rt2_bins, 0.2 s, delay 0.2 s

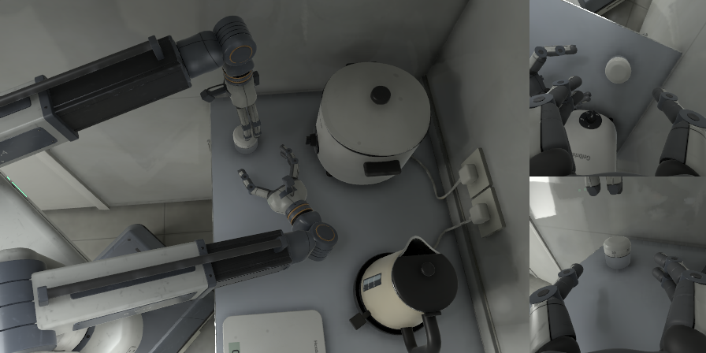R 573 -203 58, 32 93 -19, 94 -33 0, 99, tips 0 -59 146, 12 57 147, -12 58 147. L 603 -112 154, 0 -1 -100, 47 88 -1, 99, tips 0 59 145, 12 -57 147, -12 -58 147. Camera 256 -486 986, 29 26 -92, 65 -76 -1

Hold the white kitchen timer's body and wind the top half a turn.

0 128 128 128 128 128 128 52 128 128 128 128 128 128 128 128 128 128 128 128 128 128 128 54 128 128 128 128 128 128 128 128 128
